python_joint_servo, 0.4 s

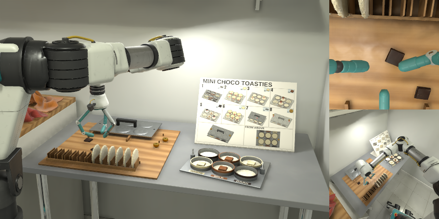R joints 90 46 -108 109 82 -73 17, 557 -197 811, -1 0 -100, 68 74 -1, 46, tips 0 -30 167, 25 15 167, -25 15 168. Torso joints 348. Base. Camera -831 -408 1421, 95 -4 -32, -3 -100 1
arm.servo_j([1.579, 0.795, -1.884, 1.902, 1.434, -1.269, 0.304])
arm.gripper.move(0.046)
arm.move_thumb(0.000, -0.030, 0.167)
arm.move_index(0.025, 0.015, 0.167)
arm.move_middle(-0.025, 0.015, 0.168)
torso.move(0.348)
base.move(0.000, 0.000, 0.000)

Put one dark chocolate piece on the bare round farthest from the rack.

arm.servo_j([1.528, 0.748, -1.897, 1.874, 1.386, -1.228, 0.235])
arm.move_middle(-0.025, 0.015, 0.167)
